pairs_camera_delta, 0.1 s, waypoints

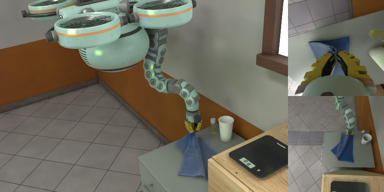R 267 178 1716, 11 88 46, 92 -27 30, 4. Camera 1067, -11 -88 -46

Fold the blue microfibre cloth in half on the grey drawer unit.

position x=+7 y=+19 z=+29 grip=+2
